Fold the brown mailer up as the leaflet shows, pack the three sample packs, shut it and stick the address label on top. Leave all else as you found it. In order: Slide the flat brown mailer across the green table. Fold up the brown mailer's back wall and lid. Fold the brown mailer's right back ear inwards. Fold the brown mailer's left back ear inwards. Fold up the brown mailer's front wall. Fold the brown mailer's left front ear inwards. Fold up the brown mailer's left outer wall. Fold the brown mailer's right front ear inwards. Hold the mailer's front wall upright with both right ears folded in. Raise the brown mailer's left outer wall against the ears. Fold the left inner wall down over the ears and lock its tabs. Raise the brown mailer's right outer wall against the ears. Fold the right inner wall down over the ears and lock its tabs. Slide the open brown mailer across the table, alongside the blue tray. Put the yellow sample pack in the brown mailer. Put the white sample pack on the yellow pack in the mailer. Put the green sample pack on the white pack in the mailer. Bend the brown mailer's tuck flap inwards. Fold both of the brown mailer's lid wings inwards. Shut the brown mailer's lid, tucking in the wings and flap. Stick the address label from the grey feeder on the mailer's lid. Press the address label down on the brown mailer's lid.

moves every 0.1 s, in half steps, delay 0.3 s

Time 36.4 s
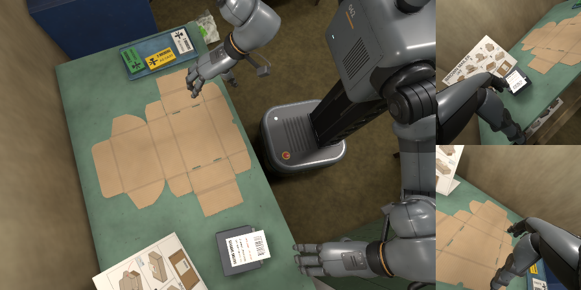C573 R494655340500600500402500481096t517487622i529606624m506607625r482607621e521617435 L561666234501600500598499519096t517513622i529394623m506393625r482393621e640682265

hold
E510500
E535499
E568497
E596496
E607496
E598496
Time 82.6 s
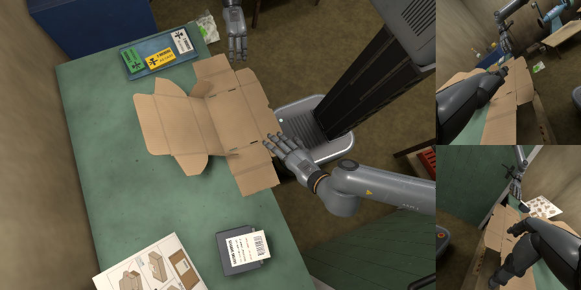C573 R515694404502598479513479403096t520488622i529603624m506607625r482608621e584642481 L553695293488598516558520421027t558397574i533359599m506347601r478356597e641601252

Le516520504
Le525534508
L499498502e532542510
Le529546513
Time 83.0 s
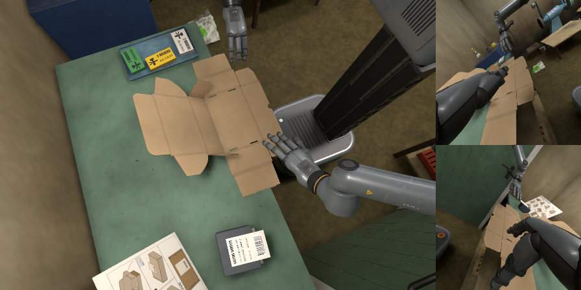C573 R515694404502598479513479403096t517487622i529603624m506607624r482607621e584643481 L553695293488598516558520421027t558397574i533359599m506347601r478356597e641601252

L498500499e530548516
L498500499499500502500e531554521
L498500499e531558525
Le529562531
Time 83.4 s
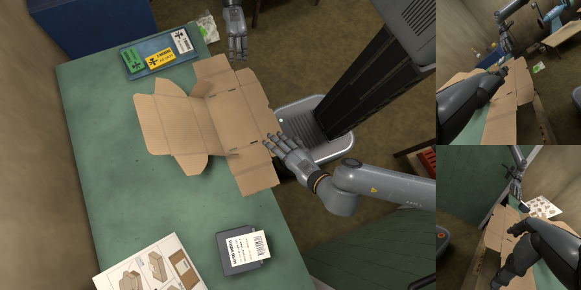C573 R516694404502598479513479403096t517487622i529603624m506607624r482607621e584643481 L554695294488598516558520421027t558397574i533359599m506347601r478356597e647610254

L499498497e525564535
Le518544526
hold
hold
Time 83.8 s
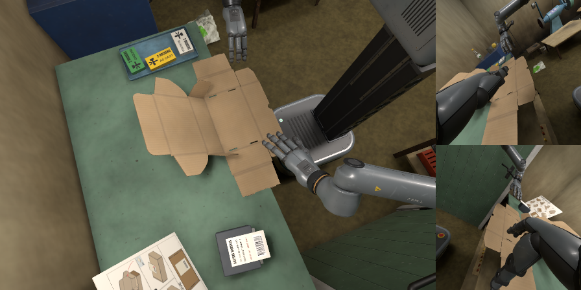C573 R515694404502598479513479403096t517487622i529603624m506607624r482607621e584642481 L553695293488598516558520421027t558397574i533359599m506347601r478356597e653622259

R487498452506500500500t500503501i500498500m500496500r500496500 L525520518502500501500
R474496402512500502500t500504501i500497500m500495500r500495500 L550540537503502503500
R465492379514498503500t500504501i500497500m500495500r500496500 L560550545505502504500
R467492380514498503500t500504501i500499499m500495500r500496500 L558550544506504502500
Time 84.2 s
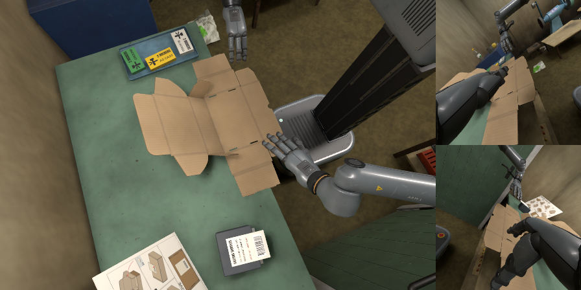C573 R515694403503598480513480403096t517487622i529603625m506607624r482607621e584642481 L554695294488598516558520421027t558397574i533359599m506347601r478356597e655628263

R467492382514500503500t500505500i500501498m500495500r500496500 L559550547506504502500
R466494384512500503500t500504500m500497500r500496500 L556548548505502504500
R467494382512500503500 L542546557505500504500
R470500390512500503500 L527544568505500504500
